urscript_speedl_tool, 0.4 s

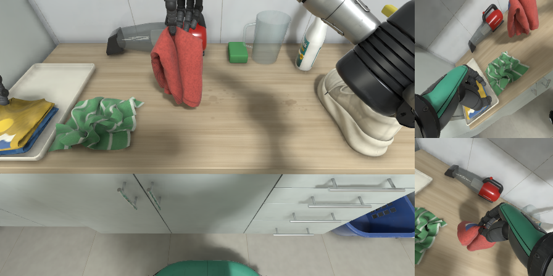R -75 197 449, -17 97 -15, 1 16 99, 0, tips 14 43 123, 22 56 126, 4 56 125, -13 51 121, -28 53 110. L -363 233 240, 0 100 -1, -15 -1 -99, 17, tips 15 -24 124, 15 -69 125, 7 -43 74, -10 -40 66, -21 -39 60. Base. Head 0 46. Camera 1292, 0 80 60, 100 0 0

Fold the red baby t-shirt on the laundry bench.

speedl(in_tool([-0.007, -0.101, 0.018, 0.45, 0.00, 0.08]), a=5) # right
rq_move(255) # right
set_thumb([0.000, 0.000, 0.000]) # right
set_index([0.000, 0.000, 0.000]) # right
set_middle([0.000, 0.000, 0.000]) # right
set_ring([0.000, 0.000, 0.000]) # right
set_little([0.000, 0.000, 0.000]) # right
speedl(in_tool([0.000, 0.000, 0.000, 0.00, 0.00, 0.00]), a=5) # left
rq_move(211) # left
set_thumb([0.000, 0.000, 0.000]) # left
set_index([0.000, 0.000, 0.000]) # left
set_middle([0.000, 0.000, 0.000]) # left
set_ring([0.000, 0.000, 0.000]) # left
set_little([0.000, 0.000, 0.000]) # left
set_base([0.000, 0.000, 0.000])
set_head([0.00, 0.00])
